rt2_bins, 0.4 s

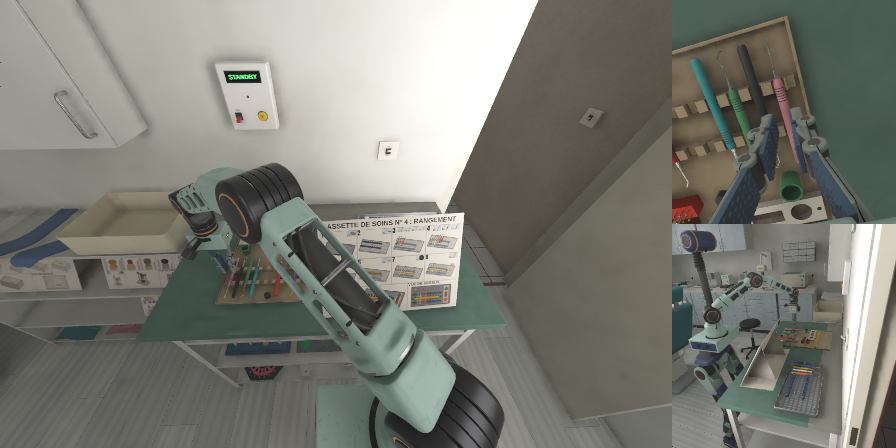R 460 471 64, 0 -1 -100, 0 100 -1, 16. Base. Camera 2 132 682, 72 -3 -69, -4 -100 0

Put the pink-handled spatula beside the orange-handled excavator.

0 126 130 116 128 128 128 225 128 128 128
